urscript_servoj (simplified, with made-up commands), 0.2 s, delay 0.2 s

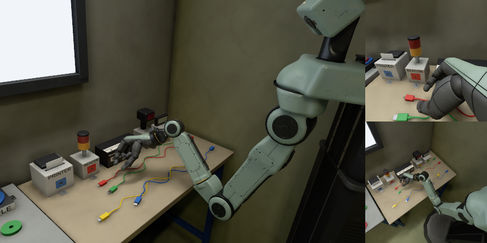R joints 26 15 120 28 -88 29, 637 -101 77, 33 55 -76, 87 -49 2, 14, tips 19 33 149, 21 79 150, 8 53 90, -13 48 79. Torso joints 511. Base. Camera 283 722 666, 14 -91 -40, -98 -19 10
servoj([0.4569, 0.2586, 2.1005, 0.4971, -1.5388, 0.4990])
rq_move(223)
set_thumb([0.019, 0.033, 0.149])
set_index([0.021, 0.079, 0.150])
set_middle([0.008, 0.053, 0.090])
set_ring([-0.013, 0.048, 0.079])
set_torso([0.511])
set_base([0.000, 0.000, 0.0000])

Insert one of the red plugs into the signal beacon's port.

servoj([0.4876, 0.2304, 1.9182, 0.6283, -1.3241, 0.4473])
set_thumb([0.020, 0.033, 0.148])
set_index([0.020, 0.080, 0.150])
set_ring([-0.013, 0.049, 0.080])
